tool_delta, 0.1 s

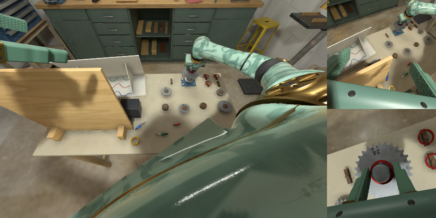R 178 498 608, 3 91 42, 100 1 -8, 42. L -227 114 218, 38 61 69, 80 15 -58, 110. Base. Camera 620, 0 85 53, 100 0 0

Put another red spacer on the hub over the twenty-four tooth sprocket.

R497501505500500500492 L500500500 B500500500
